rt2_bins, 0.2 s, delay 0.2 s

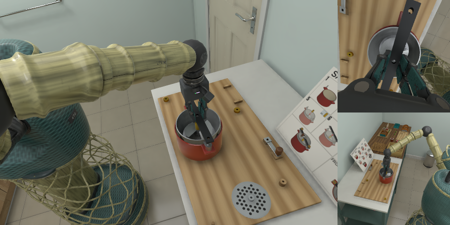R 700 1 193, 1 0 -100, -93 -37 0, 26. Camera 757 -513 747, -21 67 -72, 98 13 -16

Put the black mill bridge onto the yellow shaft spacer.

0 128 128 123 128 128 128 255
